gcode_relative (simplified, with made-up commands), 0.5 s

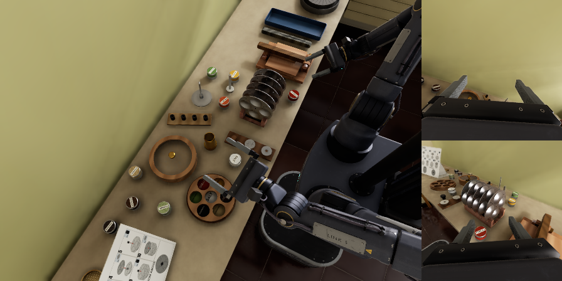R 307 -402 171, 74 56 -38, 65 -75 16, 76. L 416 250 438, 98 -20 -8, -15 -90 41, 110. Base. Camera 270 485 1138, 25 -36 -90, -88 -46 -6

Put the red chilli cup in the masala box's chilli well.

T1 G91 G1 X-3.2 Y37.1 Z-81.1 A-1.0 B12.6 C-2.9 S64.5
